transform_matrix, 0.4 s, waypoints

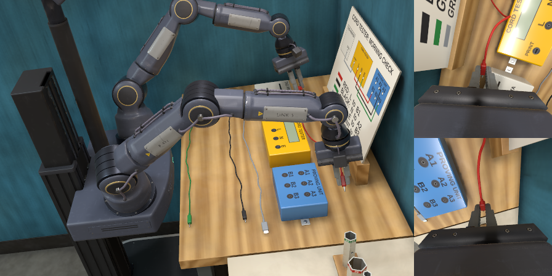R 673 -279 119, 15 -9 -99, 98 -13 16, 11. L 644 196 125, 24 -20 -95, -96 -22 -19, 11. Camera 397 -1169 1003, -6 79 -61, 99 -3 -13
right matrix: 0.143 0.979 0.147 0.673 0.988 -0.132 -0.086 -0.279 -0.065 0.157 -0.985 0.119; gripper: 0.011
left matrix: 0.167 -0.957 0.236 0.644 -0.955 -0.216 -0.201 0.196 0.244 -0.191 -0.951 0.125; gripper: 0.011

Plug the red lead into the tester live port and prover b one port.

right matrix: 0.246 0.936 0.251 0.621 0.925 -0.304 0.229 -0.242 0.291 0.175 -0.941 0.137; gripper: 0.000
left matrix: 0.376 -0.803 0.462 0.589 -0.768 -0.549 -0.329 0.125 0.518 -0.231 -0.824 0.125; gripper: 0.000
